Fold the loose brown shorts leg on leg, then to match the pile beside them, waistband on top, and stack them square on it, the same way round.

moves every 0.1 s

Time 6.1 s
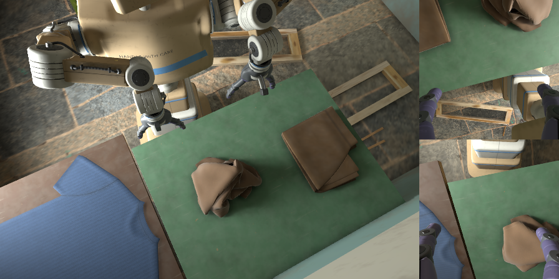C571 R463723336500600500597500523126t500426646i500574647e409642347 L537704364500600500403500477126t500575646i500426647e564630413

R499499501 L499499501
B500505500
B500516500
B500530500
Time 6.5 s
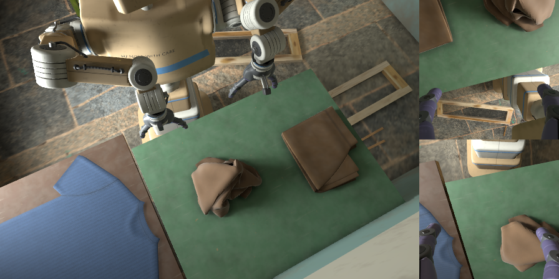C571 R466723336500600500597500523126t500426646i500574647e413642348 L540704365500600500403500477126t500575646i500426647e567631414

B500542500
B500549500
L501499502 B500551500
B500548500
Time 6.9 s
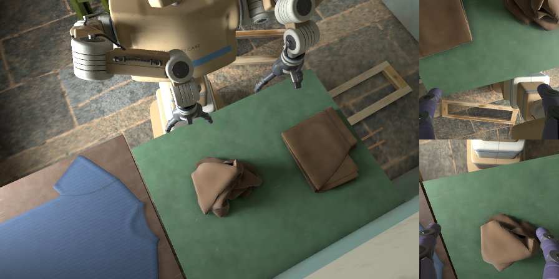C571 R489723342500600500597500523126t500426646i500574647e432642353 L563704370500600500403500477126t500575646i500426647e587631418

B500540500
B500525500
B500511501
B503502511
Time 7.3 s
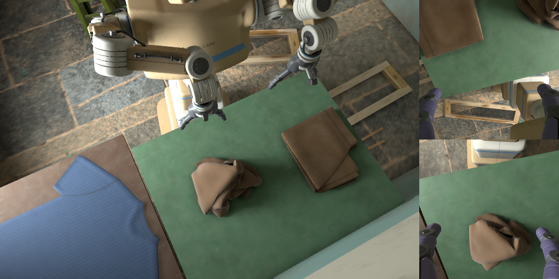C571 R497723343500600500597500523126t500426646i500574647e443642355 L571704372500600500403500477126t500575646i500426647e598630421

R496499501 B508499528
B512498544
B515499555
B516499556
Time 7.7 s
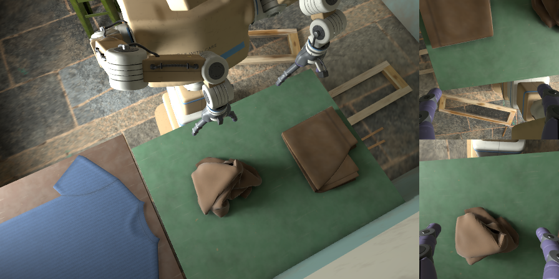C571 R510723340499600500593500536126t500426646i500574647e454643346 L580704379500600500407500464126t500575646i500426647e599631430

B514499548
B509499534
B504500514
hold
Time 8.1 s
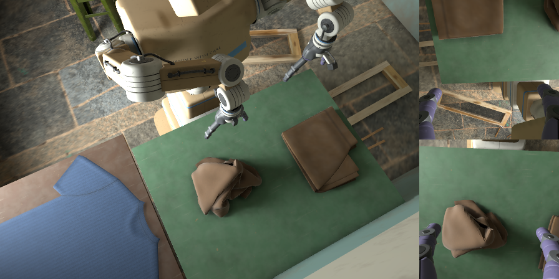C571 R518723339500600500590500544126t500426646i500574647e463642339 L584704383500600500410500456126t500575646i500426647e600630438

hold
hold
R499499500 L499500499500499500500
L498500497500498500500
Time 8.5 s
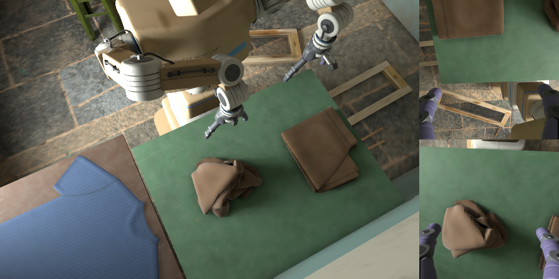C571 R518723339500600500590500544126t500426646i500574647e463642339 L584704383500600500410500455126t500575646i500426647e600631437

L498501495499495500500
L498503492499493499500
L498505489499491499500
L498506485499488499500
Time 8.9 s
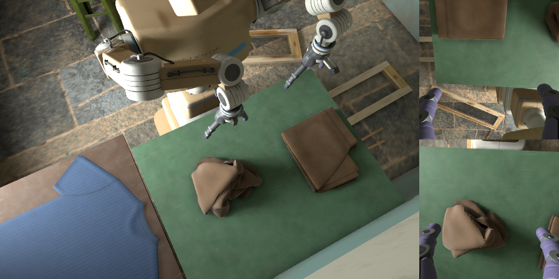C571 R518723339500600500590500544126t500426646i500574647e463642339 L584706379500600499416500445126t500575646i500426647e600631434

L498507483498486500500
L499508481498485500500
L499509481498484499500
L498509481497484499500
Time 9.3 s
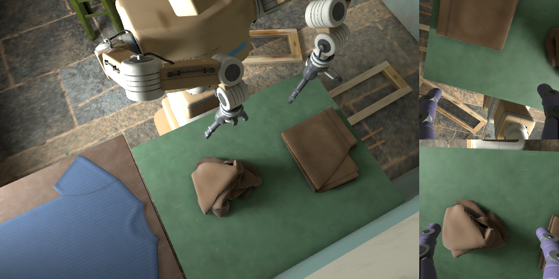C571 R518723339500600500590500544126t500426646i500574647e463642339 L584711370502600497431499427126t500575646i500426647e599633426

L497508481497484499500
L498509481498484500500
L498509481498484500500
L499508481497484500500
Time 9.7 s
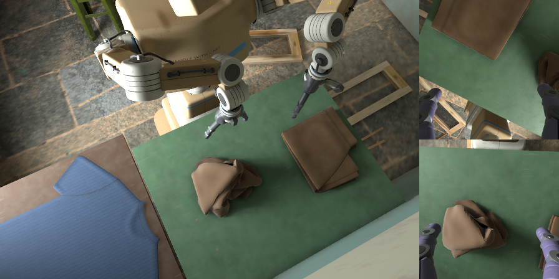C571 R518723339500600500590500544126t500426646i500574647e463642339 L583715361503600495451497413126t500575646i500426647e598636418

L498508481497484500500
L498509481497484500500
L498509481497484500500
L498508481497485500500
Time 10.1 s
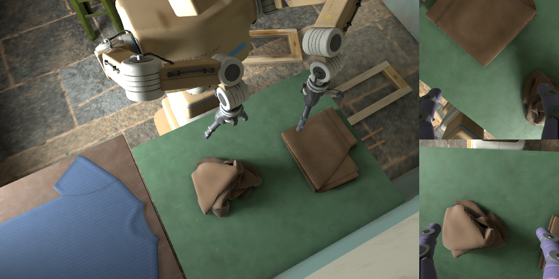C571 R518723339500600500590500544126t500426646i500574647e463642339 L583719354504600492471493404126t500575646i500426647e597639411

L498508481497485500500
L498509481498484501500
L499509481497484501500
L499508481497484500500
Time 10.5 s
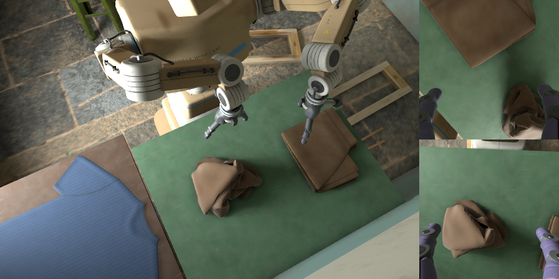C571 R518723339500600500590500544126t500426646i500574647e463642339 L583724344505599489498489401126t500575646i500426647e595643404

L498508481497484500500
L498509481497485501500e491509484
L498509481497485501500
L499509481497484501500
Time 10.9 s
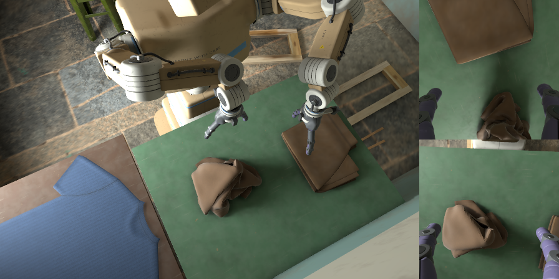C571 R518723339500600500590500544126t500426646i500574647e463642339 L583728335506599487522486403126t500575646i500426647e591647397

L499507483497486501500
L498506486497488501500
L498505489497490501500
L499504491498492500500
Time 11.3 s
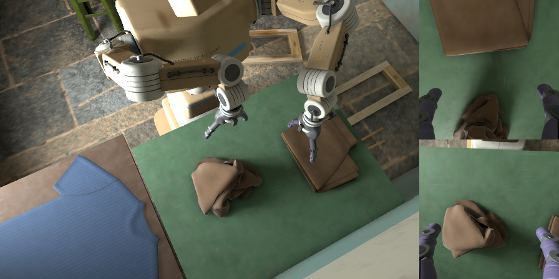C571 R518723339500600500590500544126t500426646i500574647e463642339 L583732328507599485539484409126t500575646i500426647e589651392

L499502494499495500500
L498500497499497500500
hold
L499499501
L499499501500500500500
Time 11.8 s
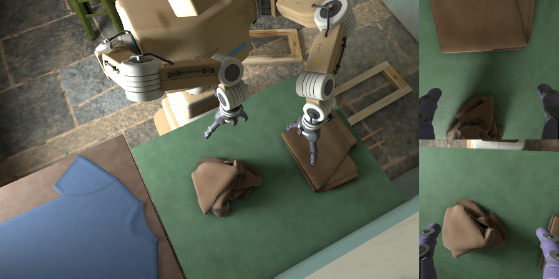C571 R518723339500600500590500544126t500426646i500574647e463642339 L583732327508599485542483411126t500575646i500426647e588652391

hold
Rt500505500i500494500 Lt500495500i500506500
R498499501t500512500i500488500 L498499501500499500500t500488500i500512500
R497500500e499498501 L498499502500498501500t500488500i500512500
R497500499t500510499i500490499e498497501 L496499502500497501500t500490500i500511500
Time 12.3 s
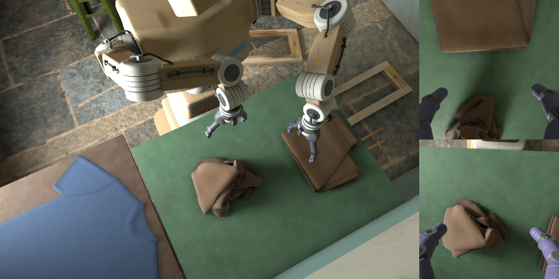C571 R517723339500600500590500544115t500434647i500565647e463642339 L583733327507599485543483412115t500567646i500435647e588652391

R496500499t500507500i500489500e497498500 L495499502500495501500t500493500i500511500
R494502498500501499500t500506500i500489500e496500497 L493499503501493502500t500495500i500511500
R493503497t500505500i500488500 L492499503501491503500t500495500i500511500
R493503495500502499500t500506500i500489500 L491500503501489503500t500494500i500511500
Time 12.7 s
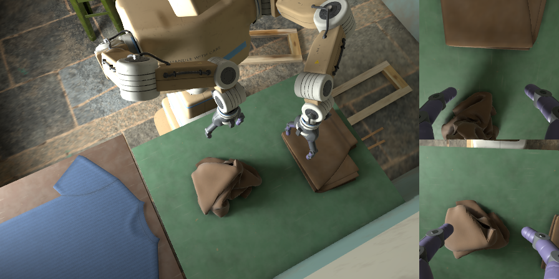C571 R516724338500600500590500543094t500443646i500553647e460641338 L581733327506599486551485416093t500557646i500447647e587653390

R492504495t500507500i500489500 L489501503501487503500t500493500i500511500
R491504494501502499500t500508500i500488500 L488501504502485504500t500492500i500511500
R490505494t500508500i500488500 L487502504502484504500t500492500i500512500e494503495
R489506493500502499500t500508500i500488500 L486503504502484504500t500492500i500512500e493500496
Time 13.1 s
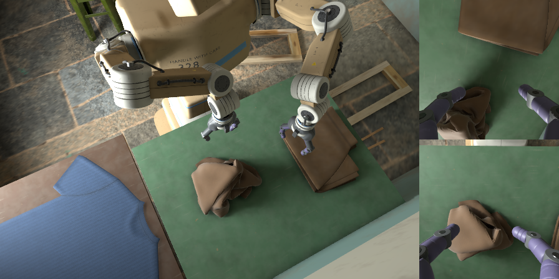C571 R513726335502600501591498540072t500451646i500540647e457643334 L576734328503599489568490428073t500549646i500460647e586654388

R489507493500502499500t500508500i500495500 L486502504502484504500t500492500i500505500
R490507493t500508500i500495500 L486502504502484504500t500492500i500505500
R491507493500502499500t500511500i500497500 L487504504502483504500t500489500i500503500
R491507493500502499500t500502500i500495499 L487504503502483504500t500500499i500503499e493503495
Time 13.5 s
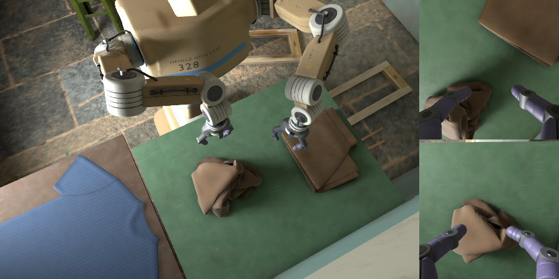C571 R508730331503600501593497538052t500463646i500531647e453645330 L570736330499600493586497450052t500537646i500469647e585656387

R490507493500502499500t500510498i500482496 L487504503502483503500t500493499i500514497
R490507493501502499500t500502499i500497499 L486504503502484503500t500495500i500501500
R490507493501502499500t500513498i500486497 L487505503502484503500t500490499i500511498
R491508493500502500500t500501501i500509502 L488505502502483503500t500497500i500495501e495505495
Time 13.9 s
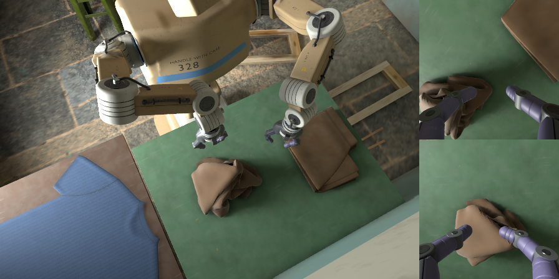C571 R504734328505600502594495535035t500470645i500521645e448647327 L564738330496600496596503473039t500530646i500475646e583657385

R491508493500502500500i500508502 L487505502502483503500e495503496
R491508493500502499500i500510502 L487505502501483502500e496505496
R491508493501502499500 L487506502501483502500
R491509492501502499500 L487506502501483502500
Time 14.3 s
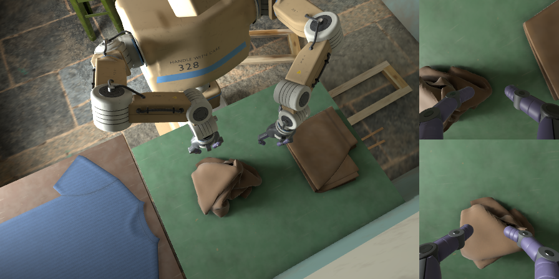C571 R500738324505600503595494532042t500470646i500528647e444650324 L558741331493600496600507499041t500530646i500472646e582659384

R492509492500503499500 L488505501501484502500
R491509493500503499500 L488506501501484502500e496505496
R491509492500502499500 L488506501501483502500e495504496
R491509492500502499500 L488507501501483502500e496506496
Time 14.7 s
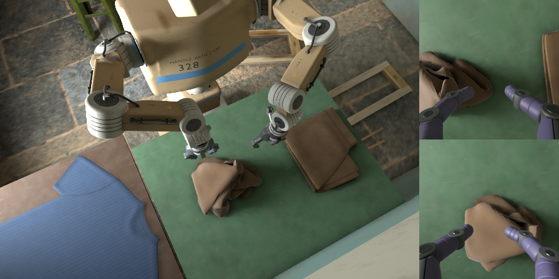C571 R497742320507600503596492528042t500470646i500529647e440653321 L553744330492600496597509524041t500530646i500472646e580661382

R492510492501502499500 L487508500500483502500
R492510492501502499500 L487508500500483502500
R492510492500503499500 L488508500501484503500
R492511492500503499500 L489510500501484503500
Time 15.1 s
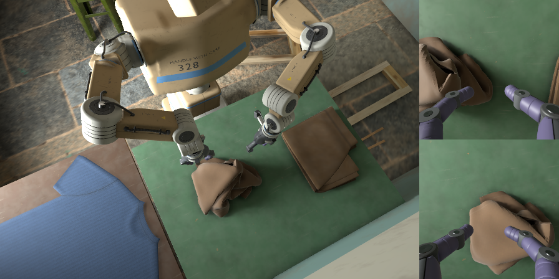C571 R494747317509600504596490525042t500470646i500529647e436657319 L548748330490599495588511545042t500530646i500472646e580665381

R492512492500502499500 L488510500501483502500
R493511492500502499500 L488510500501483502500
R493511492501503499500 L487511500501483503500
R493512491501503499500 L488512499501483503500
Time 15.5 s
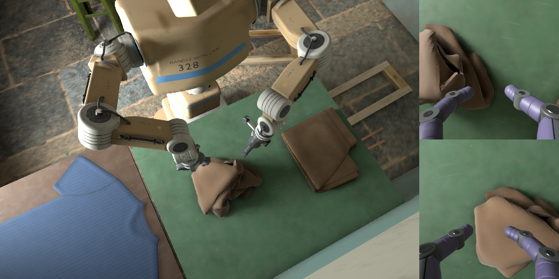C571 R490753312511599505597489521042t500470646i500529647e433661317 L542753329487599494571513569042t500530646i500472646e578671378

R492512491500503499500 L488512499501484502500
R493511492500502500500 L490511499501485502500
R494510494501502500500 L490509500501486502500
R496508495500502499500 L492508500501488502500
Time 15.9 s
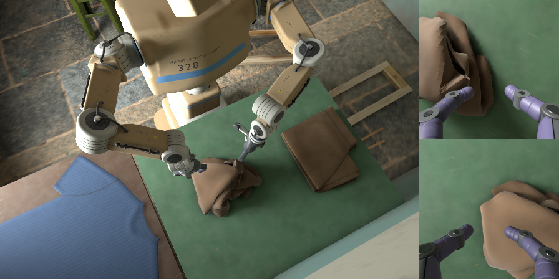C571 R487759308511599506598488517042t500470646i500529647e431665315 L537759328486599493553514584042t500530646i500472646e576676377

R496507495500502499500 L493507500501490502500
R497505496 L495505500501493501500
R498504498500501500500 L496504501501494501500
R498502500 L498502501500496501500
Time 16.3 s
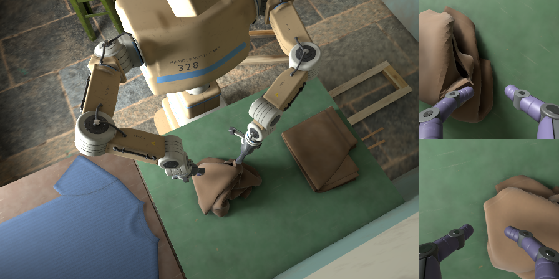C571 R486762306512599506598487515042t500470646i500529647e429668314 L535762327485599493543513589042t500530646i500472646e574680376

R499500501 L499500501499498501500
R500499501 L500499501500499500500
hold
hold
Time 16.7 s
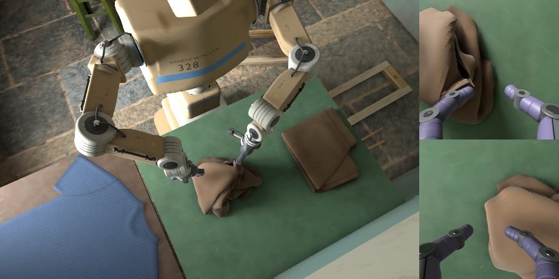C571 R485762305512599506598487515042t500470646i500529647e429668314 L534762327485599493540513591042t500530646i500472646e574680375

hold
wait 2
R501498502 L501498503
R501497503 L501498504
R501497503
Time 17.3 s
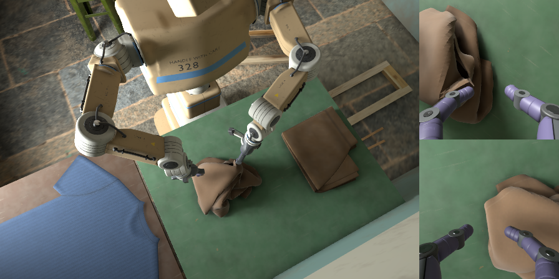C571 R485762306512599506598487515042t500470646i500529647e429668314 L534762327485599493540513591042t500530646i500472646e574680376

hold
hold
R501504501t500505500i500495500 L500503502t500496500i500505500
R501509501 L500509503
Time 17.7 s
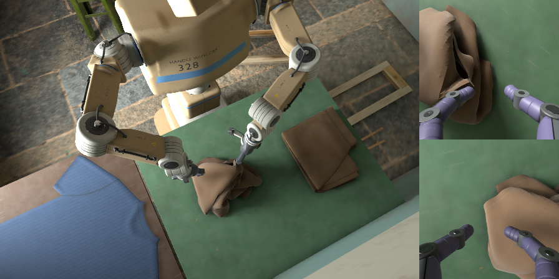C571 R486764306512599506598487515038t500472646i500527647e429668314 L534763327485599493540513591038t500528646i500473646e574680376

R502515501500499500500t500502500i500499500 L500515503499500500500t500496500
R502519502500497499500t500506499i500490498 L500519502t500496500i500504500
R502521502t500501500i500498500 L500521502t500500501i500501500
R502521501499498500500t500507498i500490497 L499521502t500494498i500510497
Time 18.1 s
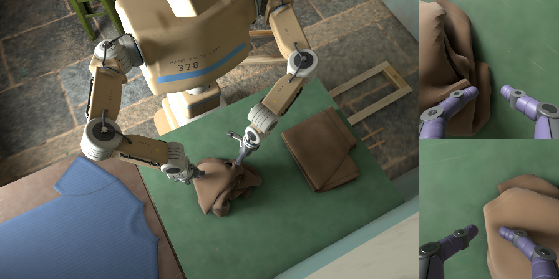C571 R486771306513599507597486518028t500477646i500521646e431674313 L534771328485599492540513591030t500524646i500477646e574686375

R502521502499497500500t500499501i500503501 L499521501t500498500i500502500
R503520502499497500500 L499521500t500492498i500510497
R503516501499497500500t500497501 L499517500t500502501i500497501
R502511502 L499512500t500501501i500497502
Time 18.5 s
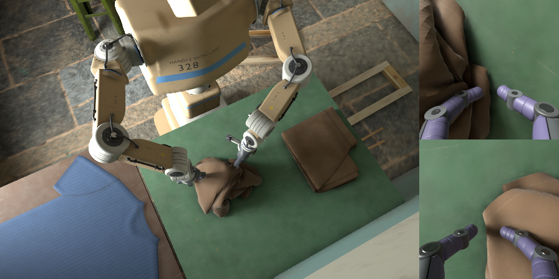C571 R488781306512599506596487523031t500476646i500523647e434680312 L533781327485599492540513591021t500520645i500483645e572692375

R501505502 Li500494502
Ri500501500 L500500501i500495502
Li500496501
Ri500501500 L500499502
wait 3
Li500499500
hold
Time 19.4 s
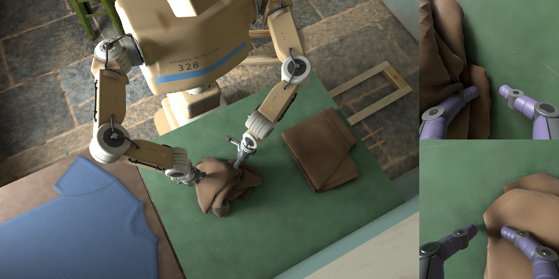C571 R488782306513599506596486523032t500476646i500524646e435681312 L533782327485599492540513591028t500522646i500478647e572693375

R500499501 L500500502
R500500501 Li500500501
Li500500501
R500500502 L500500501i500501500
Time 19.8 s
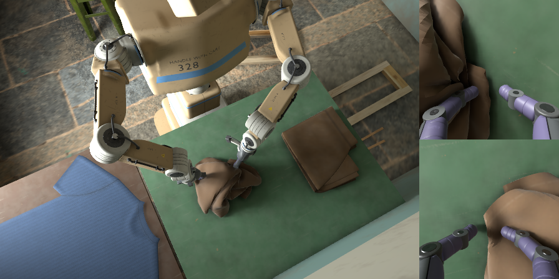C571 R488782306513599506596486523032t500476646i500524646e435681312 L533782327485598492540513591027t500522646i500478647e572693375

R501500502
L500500502
R500500501
L500500502
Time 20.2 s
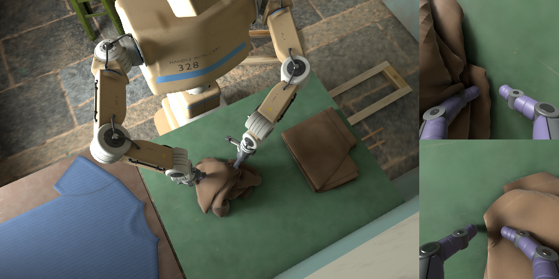C571 R488783306513599506596486523032t500476646i500524646e435681312 L533782327485598492540514591026t500522646i500479647e571693375

hold
R500500502 L501500502
Ri500500501
Li500499499
L500499501
Rt500499500
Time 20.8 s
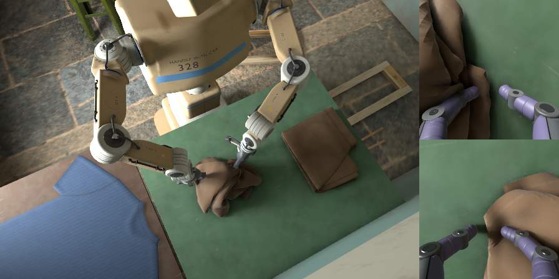C571 R488783306513599506596486523032t500476646i500524647e435682312 L533783327485598492540513591026t500522646i500479646e571694375

hold
hold
Li500499501
hold
Li500500501
Ri500500499
hold
hold
hold
hold
Rt500499501
Ri500500501
hold
hold
hold
hold
Rt500499500
hold
Li500499500
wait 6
Ri500501500 L500500502
R501500501
L500501502
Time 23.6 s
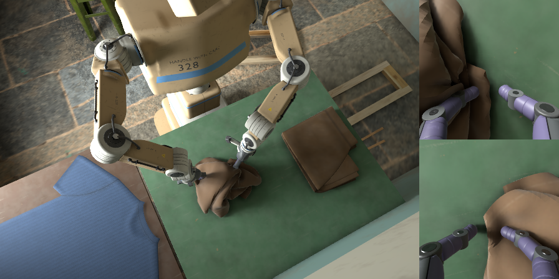C571 R488783306512599506596486523032t500476646i500524647e435682312 L533783327485599492540513591026t500522646i500479647e571694375

R500501501t500499500
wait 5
Lt500502501i500500501
hold
hold
hold
Rt500498501
hold
Li500500499
hold
hold
Ri500500501 Lt500502501
hold
Lt500503501
Rt500504501i500495500 Lt500497500i500504500
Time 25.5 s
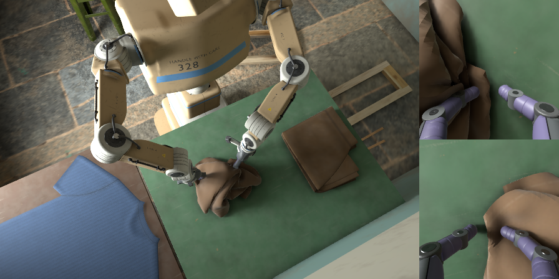C571 R488783306512599506596487523032t500476646i500524647e435682312 L533783327485599492540513591026t500521646i500479646e571694375

Rt500504500i500494499 Lt500495500
Rt500505500i500494500 Li500504500
R501500502t500506500i500494500 L500500501t500495500i500504500
Rt500505500i500495500 Lt500495500i500504500
